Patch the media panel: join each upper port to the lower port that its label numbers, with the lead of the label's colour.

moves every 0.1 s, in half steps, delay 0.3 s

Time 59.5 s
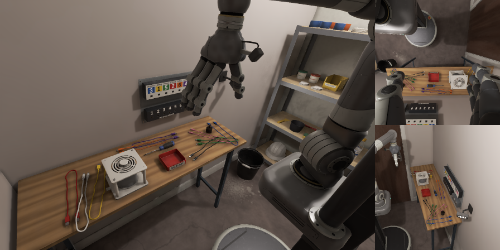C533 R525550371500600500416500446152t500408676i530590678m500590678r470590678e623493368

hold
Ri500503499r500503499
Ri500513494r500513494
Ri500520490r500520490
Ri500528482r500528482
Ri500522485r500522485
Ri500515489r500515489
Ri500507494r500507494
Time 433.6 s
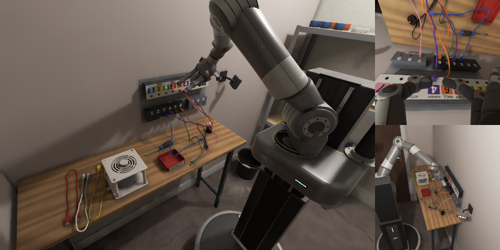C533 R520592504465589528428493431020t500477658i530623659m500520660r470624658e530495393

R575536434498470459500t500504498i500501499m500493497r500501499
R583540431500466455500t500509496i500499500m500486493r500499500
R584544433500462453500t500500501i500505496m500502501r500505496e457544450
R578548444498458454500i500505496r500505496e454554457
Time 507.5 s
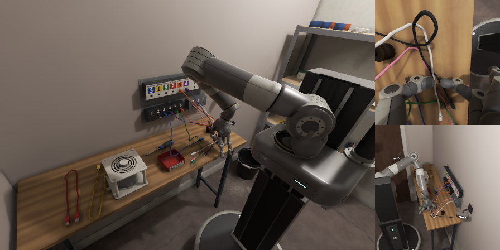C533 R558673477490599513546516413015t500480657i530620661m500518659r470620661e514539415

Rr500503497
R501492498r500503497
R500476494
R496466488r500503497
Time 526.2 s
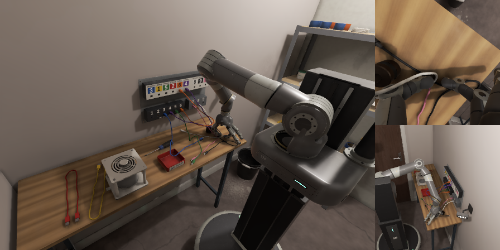C533 R573679500506600496589493456016t500480658i530625656m500519660r470623659e529545439

R500502500t500504500m500496500r500502498
Rt500505500m500495500
hold
Rt500504500m500495500
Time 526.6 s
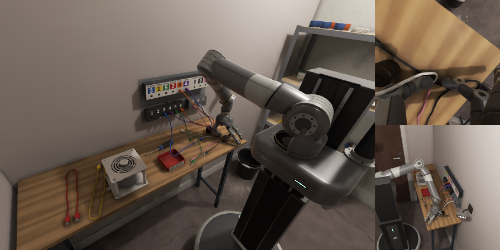C533 R573679500506600497589493456016t500479658i530625656m500518660r470622659e529545439

Rt500504500m500495500
Rm500495500
Rt500504500m500495500
Rt500504500m500495500
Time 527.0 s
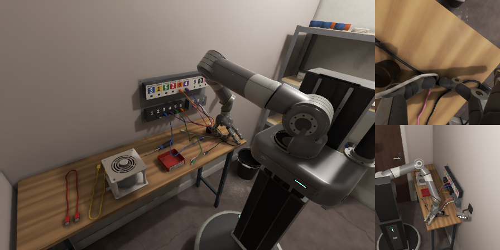C533 R573679500506600497589493456006t500484658i530625656m500513660r470621660e529545439

Rt500505500m500495500
Rt500505500m500494500
Rt500505499
Rt500504497i500499501m500494496
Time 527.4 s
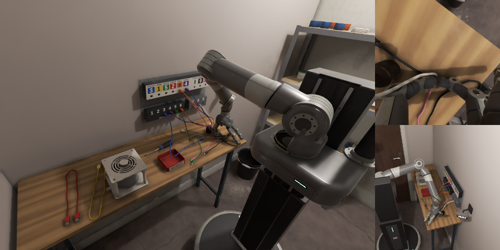C533 R573679500506600497589493456000t500487659i530625656m500508661r470621660e529545439

Rt500512492i500496504m500481487r500500499
Rt500519486i500493506m500471477r500497503
Rt500522483i500493506m500466472r500494505
Ri500492506r500493505
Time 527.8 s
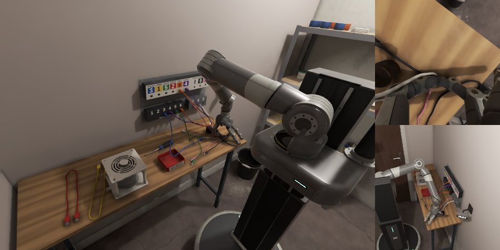C533 R573679500506600497589493456000t500488660i530624657m500508662r470621660e529545439

Ri500492506r500493505
Rt500522483i500492506r500494504
Ri500492505r500493504
R502494501i500492505r500493504
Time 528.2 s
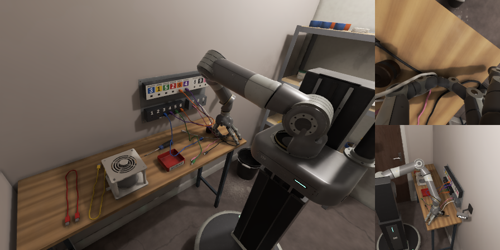C533 R573679500506600497589493456000t500488660i530616664m500507662r470613666e529545439

R503474499i500492505r500493504
R504454495i500492505r500493504
R505442493i500492504r500494503
R502438494i500495502
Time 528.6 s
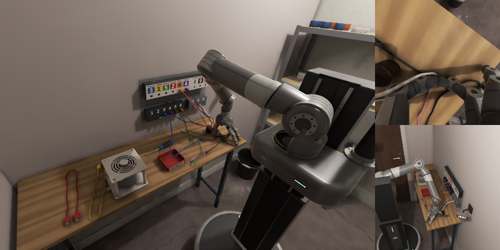C533 R573678500506600497589493456000t500488660i530606670m500507662r470605671e529545439

R501434498500498500500i500497501r500497501
R499432497i500496501r500496501
R499428497498496499500r500496501
R497426497
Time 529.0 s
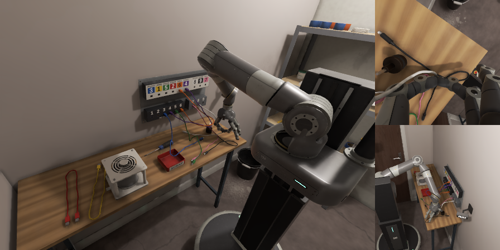C533 R573665499506600497590494456000t500488660i530598675m500507662r470599675e528536435

R497424497498496499500
R497426497498492499500
R495428496497488501500
R492432497495484502500
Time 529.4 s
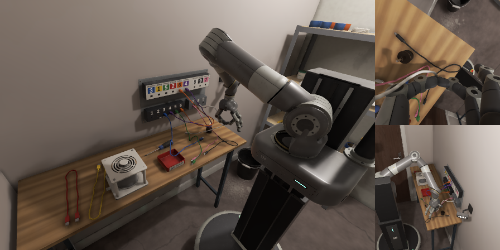C533 R573649498506600497591493458000t500488660i530594676m500507662r470594676e528526430

R492438499490476505500
R490448498485470505500
R492458499484468503500
R490464498484468503500
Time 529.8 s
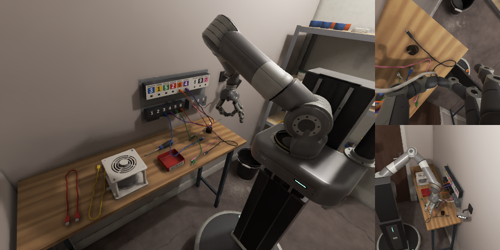C533 R572633497505600495595494469000t500488660i530594676m500507662r470594676e530515424

R490466498486468503500
R492464499486468503500
R491464497485468501500
R489464496483468500500
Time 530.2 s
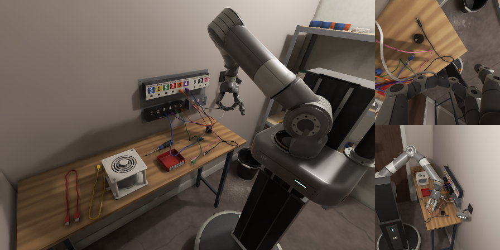C533 R570623496505599485600494494000t500488660i530594676m500507662r470594676e534510425

R488466498484468498500
R492466499485470499500
R492468497487472500500
R494474498490476498500
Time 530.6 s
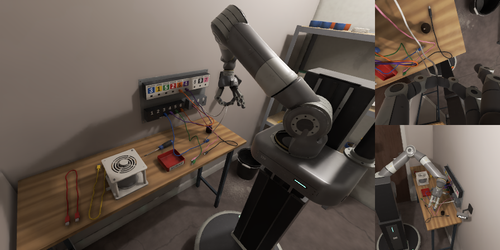C533 R567615496509597476598495519000t500488660i530594676m500507662r470594676e536508426

R496488499494488498500
hold
hold
hold
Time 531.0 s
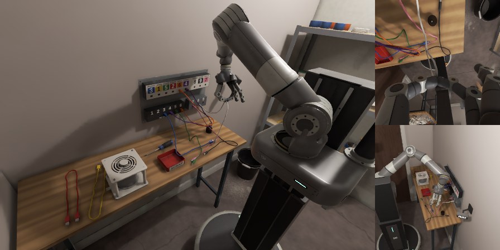C533 R566609495516594470592497538000t500488660i530594676m500507662r470594676e537507426

hold
hold
hold
R499500497
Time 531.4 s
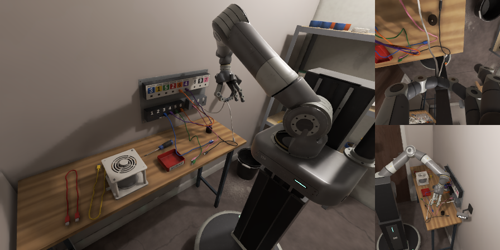C533 R566609495516594470592497538000t500488660i530594676m500507662r470594676e537508426

hold
hold
hold
hold
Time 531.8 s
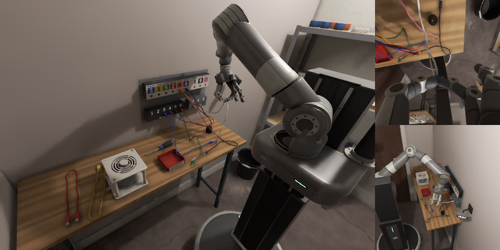C533 R566609495516594470592497538000t500488660i530594676m500507662r470594676e537508426

hold
hold
hold
hold
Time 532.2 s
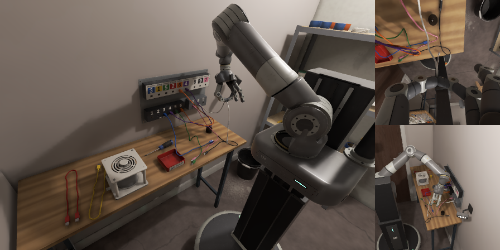C533 R566609495516594470592497538000t500488660i530594676m500507662r470594676e537507426

hold
hold
hold
hold
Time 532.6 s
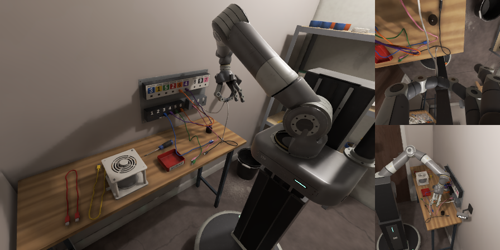C533 R566609495516594470592497538000t500488660i530594676m500507662r470594676e537507426

hold
hold
hold
hold
